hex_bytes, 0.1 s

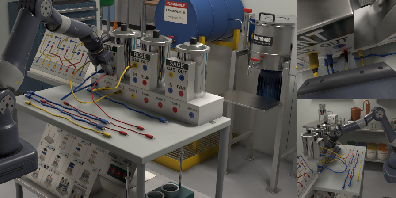R -162 578 2077, 37 84 39, 73 0 -68, 11. Base. Camera 703, 1 32 95, 100 -2 0

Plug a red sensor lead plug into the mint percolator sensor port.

7FA8077FD7FF7F8800C26800800800
